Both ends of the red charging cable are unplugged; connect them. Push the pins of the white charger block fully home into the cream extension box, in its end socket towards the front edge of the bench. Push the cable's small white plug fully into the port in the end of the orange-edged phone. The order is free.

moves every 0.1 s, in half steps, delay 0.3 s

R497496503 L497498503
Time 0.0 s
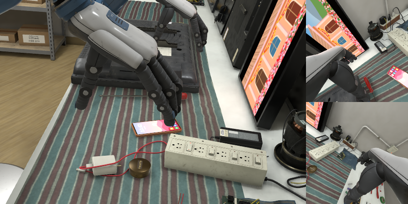C530 R489580395500600500600500496136t521485675i530648677m506649678r482650673l460647646e364562354 L524606546500600500400500505137t521515675i530352677m506351678r482350673l460353646e438605627

hold
Ri501500500m501500500r500485502l500497502
Ri503500500m502500500r501441491l502469509
Ri503500500m503500500r502416458l509424494
R497498503r503430425l510414454
Rr502469435l506446436
Rr501494470l501486452
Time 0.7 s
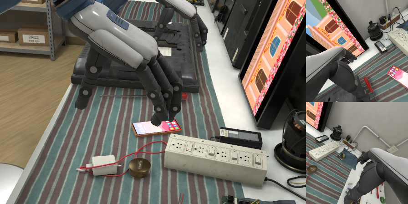C530 R489580395500600500600500496136t521485675i532648677m507649678r483607670l462626654e364562354 L524607546500600500400500505137t521515675i530352677m506351678r482350673l460353646e438605627

Ri501500500r501500496l500501479
Rr501500497l501500495
Rr500500497l501500497 Li499500500m500502500
Rr500500497l501500498 Li497500500m500527498r500515502l500503502
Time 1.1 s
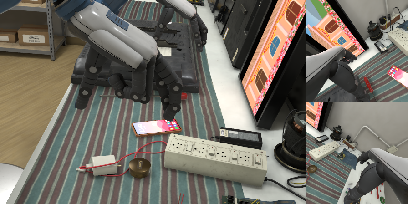C530 R489580395500600500600500496136t521484675i533648677m509649678r485556598l469554591e364562354 L524607546500600500400500505137t521515675i530352677m506351678r482350673l460353646e438605627

Rr500500498 Li494500500m501563479r501559491l502532509
Rr500501498l500501498 Li493500499m502577446r502584458l508576494
Lm503555439r503570425l510586454
Lm502522457r502532436l507553436
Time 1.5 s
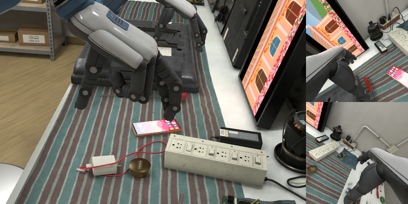C530 R489580395500600500600500496136t521484675i534648677m509649678r486556596l470554586e364562354 L524607546500600500400500505134t521516675i528352677m506369677r482360674l460356647e438605627

Lr501506466l501515450
Lm500501491r501500491l500498478
Ri500498501 Li500499500m500500494r501499496l501498492
R495506509502506499500t500504501i500493501m500496500 Lt500497501i500502500
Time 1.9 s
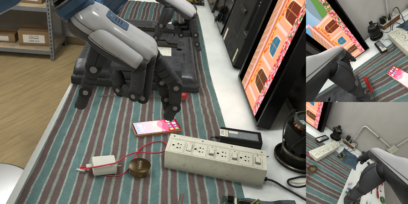C530 R489580395500600500600500496136t521484675i534648677m509649678r486557594l470555585e364562354 L524606546500600500400500505097t521516675i522357678m509438613r485444600l470447598e438605626

R489520522506516498500t500507502i500490501m500493500 Lt500493501i500506500
R484536537512528495500t500509501i500489500m500490500 Lt500490501i500509500
R480550548516538494500t500510501i500490500m500490500 Lt500489501i500509500
R474564560518548493500t500511500i500490500m500489500 Lt499490500i499509500
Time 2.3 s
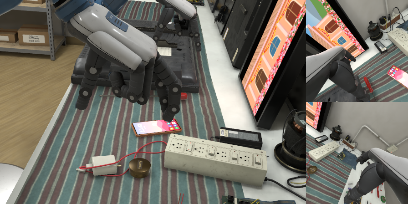C530 R489581396500600501600500492136t521487676i534643678m509647678r486557594l469555585e364562354 L524607546500600500400500505095t522514676i522358678m509438606r486443594l470444585e438605626

R472576570519554492500t500510500i500490500m500489500 Lt499490500i499510500
R469582578521556491500t500509500i500490500m500489500 Lt500489500i500511500
R467588582521558488500t500509500i500496500m500489500 Lt500489500i500511500
R466594588520558486500t500509500i500496500m500495500 Lt500489500i500510500
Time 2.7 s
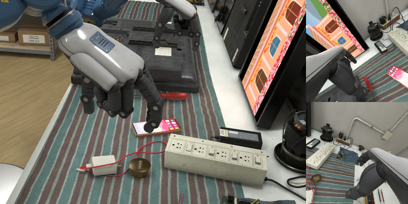C530 R485593408508599513592498462110t522500677i534629678m509633678r486557594l469555585e359564354 L524606546500600500400500505075t521500677i521371678m509438606r486443594l470444585e438605627

R463600593517556486500i500497500m500495500 Lt500490500i500510494
R464600597513554484500t500502500 Lt500491498i500511487
R465600599510552484500t500497500i500501500m501500500 Lt500491493i501510482
R465598596508546485500t500503500i500498500m500498500r500500499l501500499e534642607 Lt501490486i502509485
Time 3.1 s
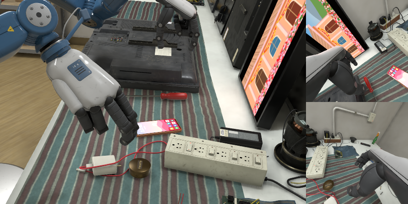C530 R479613425526594522567499426089t522511677i534621678m509622678r486557594l469555585e360579358 L524606546500600500400500505054t521487677i521385678m509438606r486443594l470444585e438605626

R469598588505540488500t500498500i500500499m500499500r500499500l501500500e523622603 Lt501492484i502508491
R477592569504532492500t500502500i500499500r500499500e510594588 Lt500497492i501509497
R485584544502518496500t500504500i500497500m500497500r500500499l500500499e496560558 L498498501t501497491i501506499
R492570522502508499500t500499499i500500501m500499500r500501500l500501500e487532529 Lt501494494i500505500
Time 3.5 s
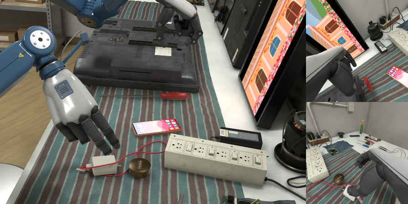C530 R473634445545588517536499407086t522513677i534619678m509620678r486557594l470555584e366610377 L524607546500600500400500505033t522473666i523400658m509438606r486443594l470444585e438605626

R496554508500502500500t500501499m500501500l500500501 Lt502491495i501505500
R498532501i500502500l500500501 Lt501490499
R497512500t500501500m500501500 Lt501492500
Lt501497500i500501500
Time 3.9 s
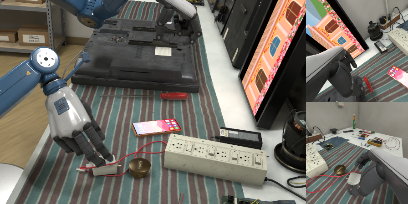C530 R470651452550586512523500403083t522513677i534618678m509618678r486557593l470556584e364624389 L524607546500600500400500505024t523467655i524407656m509438606r486443594l470444585e438605626

R498498501 Lt501499500
Lt500498500
Lt500500499i500502499l500500499
Li500501500
R497496503 L495496504t500499500
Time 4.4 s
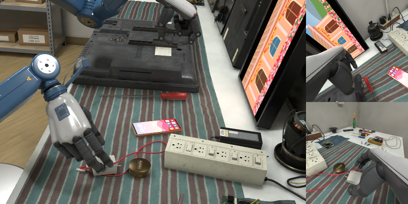C530 R470654452550586512524500403084t522514676i534619678m509619678r486557594l470556585e363625390 L524607546500600500400500505013t525458655i525410657m509438606r486443594l470444585e438605626

R495494504
L497496503
hold
hold
hold
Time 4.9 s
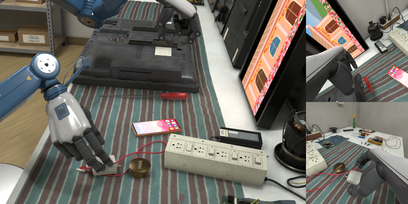C530 R470654452550586512524500403084t522514676i534619678m509619678r486557594l470556585e363625390 L524606547500600500400500505011t525457655i525410657m509438606r486443594l470444584e438605626

R499502498
R497504497
R496506495
R496508495
R496508495
R497506497
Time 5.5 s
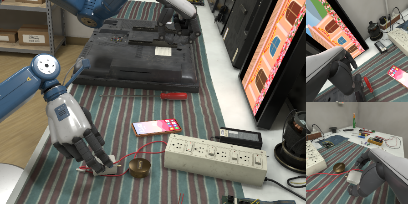C530 R470654452550586512524500403084t522514676i534619678m509619678r486557594l470556585e362625389 L524606546500600500400500505011t525456655i525410657m509438606r486443594l470444584e438605626

R497506497
R496508498
R496510498
R496510498
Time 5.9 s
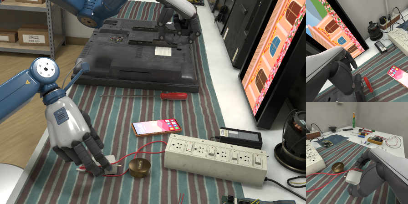C530 R470656451550586512524500403084t522514676i534619678m509619678r486557594l470556585e361625389 L524606546500600500400500505011t525456655i525410657m509438606r486443594l470444584e438605626

R497508500
R498508501
R498508501
R498508501
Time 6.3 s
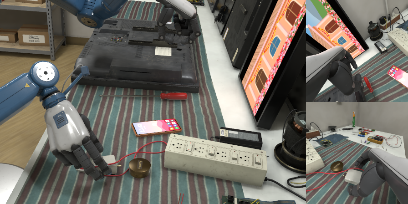C530 R469659450550586512524500403084t522514676i534619678m509619678r486557594l470556585e359625388 L524606546500600500400500505011t525456655i525410657m509438606r486443594l470444584e438605626

R498508501e504498499
R498510501
R498508501
R497508503501500502500
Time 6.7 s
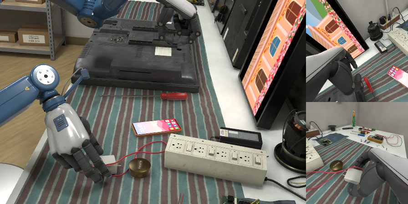C530 R469661450550586512524500403084t522514676i534619678m509619678r486557594l470556585e358625388 L524606546500600500400500505011t525456655i525410657m509438606r486443594l470444584e438605626

R497510503
R498496501500500500500
hold
hold
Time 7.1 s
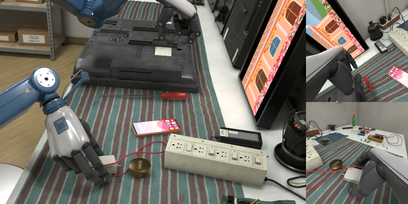C530 R469663450550586512523500403084t522514676i534619678m509619678r486557594l470556585e358625388 L524606546500600500400500505011t525456655i525410657m509438606r486443594l470444584e438605626

hold
R497498503
hold
Rt500504500i500497500m500497500
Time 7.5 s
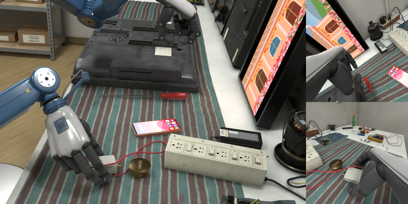C530 R470663450550586511523499403084t522514676i534619678m509619678r486557594l470556585e358625388 L524606546500600500400500505011t525456655i525410657m509438606r486443594l470444584e438605626

Rt500505500i500496500m500495500
Rt500505500i500496500m500495500
Rt500504500i500495500m500495500
Rt500504500i500495500m500495500
Rt500504500i500495500m500495500
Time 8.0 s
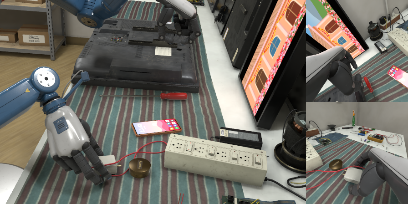C530 R469663450550586512523499403077t522518676i534616678m509616678r486557594l470556585e358625388 L524606546500600500400500505011t525456655i525410657m509438606r486443594l470444584e438605626

Rt499504500i500495500m500495500
Rt499504500i500494500m500495500
Rt500504500i500494500m500495500
Rt500504500i500494500m500495500
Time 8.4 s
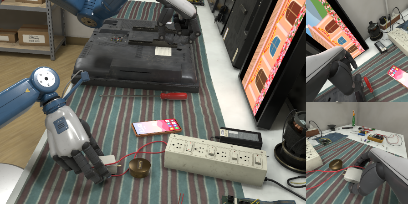C530 R469663450550586512523499403067t522522676i534611678m509611678r486557594l470556585e358625388 L524606546500600500400500505011t525456655i525410657m509438606r486443594l470444584e438605626

Rt500504500i500494500m500495500
Rt500504500i500494500m500495500
Rt500504500i500494500m500495500
Rt500499500i500499500m500495500
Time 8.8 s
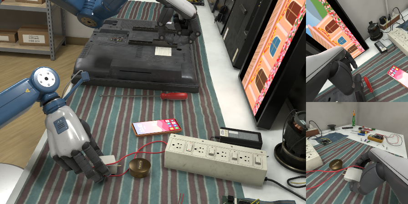C530 R469663450550586512523500403056t521527676i534603678m509605678r486557594l470556585e358625388 L524606546500600500400500505011t525456655i525410657m509438606r486443594l470444584e438605626

Rm500495500
Rt500504499i500496499m500499499
Rt501513498i499492498m499497498r500500497l501500497
Rt501520497i499489498m499494498r500500496
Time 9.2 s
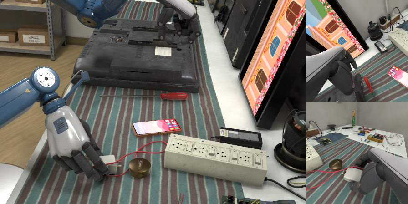C530 R469663450550586512523500403050t521528677i534599679m509599678r486557594l470556585e358625388 L524606546500600500400500505011t525456655i525410657m509438606r486443594l470444584e438605626

Rt502522496i499489498m499492498r500500496l501501496
Rm500491498r500500496l501501496
Ri498488497r500500496
Rm500491497r500500496l501501497
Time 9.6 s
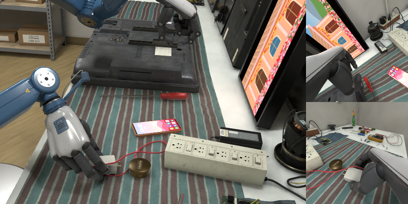C530 R469663450550586512523500403047t521530676i534598678m509599677r486557591l470556582e358625388 L524606546500600500400500505011t525456655i525410657m509438606r486443594l470444584e438605626

Rr500501496l500501497
hold
Rr499501496l500501497
R498488501500496503500
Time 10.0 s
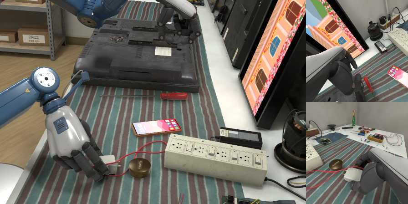C530 R469663450550586512523500403047t521530676i533598678m509598678r486557586l470557578e358625388 L524606546500600500400500505011t525456655i525410657m509438606r486443594l470444584e438605626

R498466501499490506500r499501497l500501497
R503442500496482508500
R508426501493474514500r500502498l500501498e541456468
R519422505487464519500
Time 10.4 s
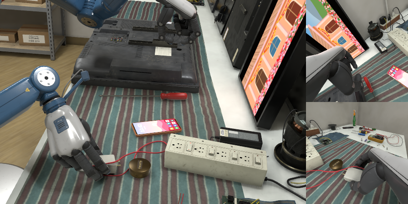C530 R469662450548587513525500403047t521530676i533598678m509598678r486558582l469559574e358625388 L524606546500600500400500505011t525456655i525410657m509438606r486443594l470444584e438605626

R532424507482452522500
R541430512479446525500r500502499
R544436513476444525500
R544440515477444522500e574444488
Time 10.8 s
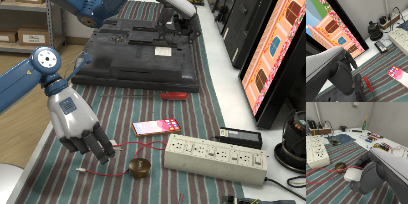C530 R472647450535592515546497411047t521530676i533598678m509598678r486560580l469560572e366616382 L524606546500600500400500505011t525456655i525410657m509438606r486443594l470444584e438605626

R544444518475444520500
R544450518474444519500
R545458520473444515500
R545466520472444510500
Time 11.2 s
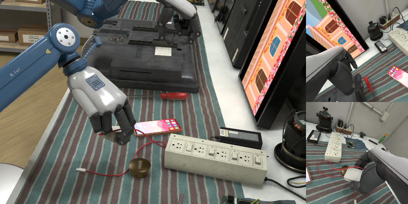C530 R480635453512599507579495438047t521530676i533598678m509598678r486561579l469560572e381605378 L524606546500600500400500505011t525456655i525410657m509438606r486443594l470444584e438605626

R543474521471444509500
R541484521470444504500
R539492522469444500500e531472503
R538496521468444496500
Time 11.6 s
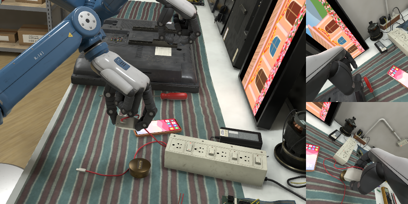C530 R490627455501599488597496477047t521530676i533598678m509598678r486561579l469560572e395596380 L524606546500600500400500505011t525456655i525410657m509438606r486443594l470444584e438605626

R538498518470444491500
R537502519471444490500
R535504518473444486500
R534504516475444482500
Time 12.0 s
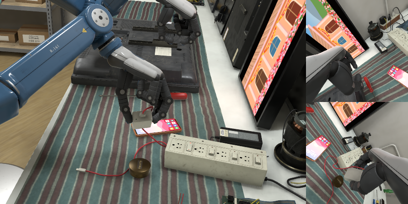C530 R499626458510593465598497520047t521530676i533598678m509598678r486561579l469560572e403590381 L524606547500600500400500505011t525456655i525410657m509438606r486443594l470444584e438605626

R533504514477444478500
R533506514477444475500e475480474
R532508510478444474500
R530508509481444474500
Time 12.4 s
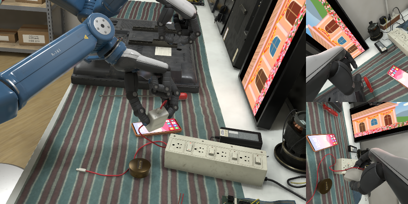C530 R509626461535582454581498558047t521530676i533598678m509598677r486561579l469560572e403586379 L524606547500600500400500505011t525456655i525410657m509438606r486443594l470444584e438605626

R529512507484446474500
R525516505486452477500
R518520503490462482500
R511522501493470485500
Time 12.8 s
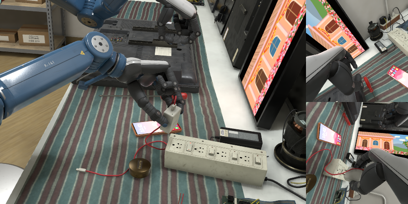C530 R518627464566565462551498586047t521530676i533598678m509598677r486561579l469560572e398582374 L524606546500600500400500505011t525456655i525410657m509438606r486443594l470444584e438605626

R503528500497478490500
R497526500499486493500
hold
R497502503
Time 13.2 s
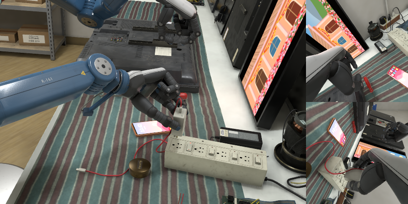C530 R523631465582553477527501596047t521530676i533598678m509598677r486561579l469560572e393579370 L524606546500600500400500505011t525456655i525410657m509438606r486443594l470444584e438605626

hold
hold
hold
R498498501
R498502501500502500500
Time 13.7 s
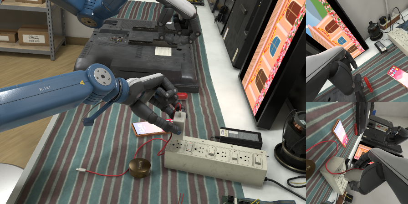C530 R522634465583551480523500597047t521530676i533598678m509598677r486561579l469560572e391580370 L524606546500600500400500505011t525456655i525410657m509438606r486443594l470444584e438605626

R500504500500504503500
R500506500498504504500
R501506502497504503500
R501506502498504501500
R500506500500506503500
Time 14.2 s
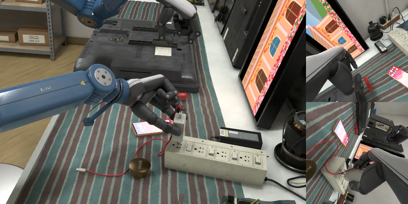C530 R523635465582552479525501597047t521530676i533598678m509598677r486561579l469560572e392581370 L524606546500600500400500505011t525456655i525410657m509438606r486443594l470444584e438605626

R498506501
R498506504
R498506501
R498508501
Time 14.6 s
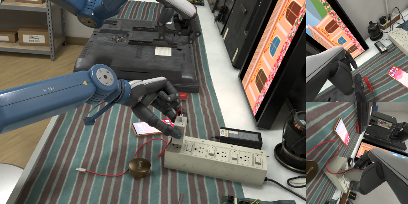C530 R523637464580554475528502596047t521530676i533598678m509598677r486561579l469560572e393582371 L524606546500600500400500505011t525456655i525410657m509438606r486443594l470444584e438605626

R497508503
R497508503
R497506503
R497508503
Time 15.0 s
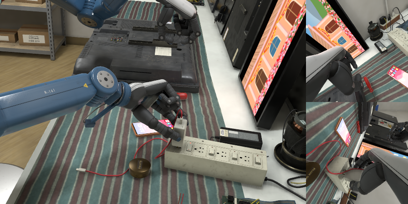C530 R523639464580554475528502596047t521530676i533598678m509598677r486561579l469560572e393583372 L524606546500600500400500505011t525456655i525410657m509438606r486443594l470444584e438605626

R498496501
hold
hold
Rt500521496i499488497m500492498
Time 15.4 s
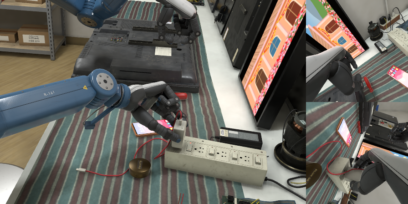C530 R523641465581554475528502596047t520530676i533598678m509598677r486561579l469560572e393584372 L524606546500600500400500505011t525456655i525410657m509438606r486443594l470444584e438605626

hold
hold
R497496503t501527493i498485496m499489496
R497502503t502532491i498482495m499486495
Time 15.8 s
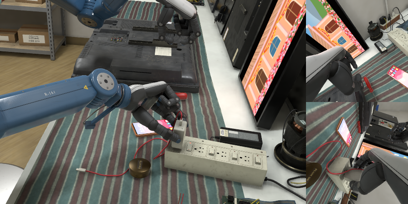C530 R523640464580554475528502596047t521530676i534598678m509598678r486561579l469560572e393584372 L524606546500600500400500505011t525456655i525410657m509438606r486443594l470444584e438605626

R497506503t502534491i498481495m499485495
R497508503
R497512500t504533492
R497514500
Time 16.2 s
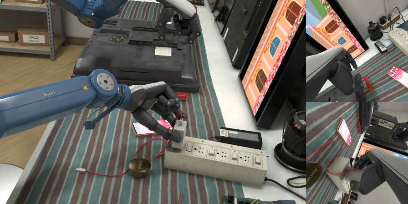C530 R523640465581554475528502596046t520531676i534598678m509598678r486561579l469560572e393584372 L524606546500600500400500505011t525456655i525410657m509438606r486443594l470444584e438605626

R498514501
R497518500
R497522500
R497524500
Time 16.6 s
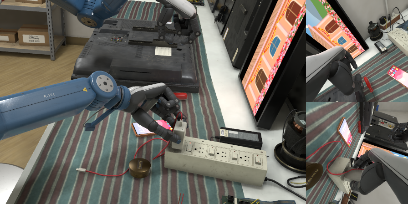C530 R523642465581553475528502596046t519531676i534597678m509599678r486561579l469560572e393585372 L524606547500600500400500505011t525456655i525410657m509438606r486443594l470444584e438605626

R497524500t508533492m499484495
R497526500t506533492
R497530500
R497532500
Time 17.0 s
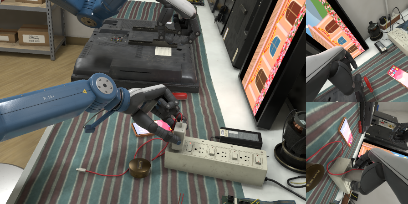C530 R523643465581553475528502596046t518531676i534597678m509599678r486561579l469560572e392587373 L524606547500600500400500505011t525456655i525410657m509438606r486443594l470444584e438605626

R497534500
R500498500500500503500
hold
R501498502498498501500
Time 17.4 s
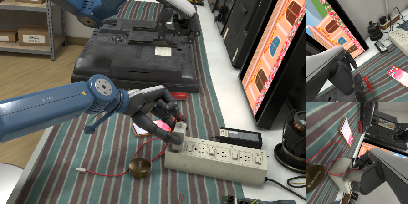C530 R523644465581553475529501596046t516530676i533597678m508598678r486561579l469560572e392588373 L524606547500600500400500505011t525456655i525410657m509438606r486443594l470444584e438605626

hold
hold
hold
R496500501500500503500t503519497i498490498m500492498
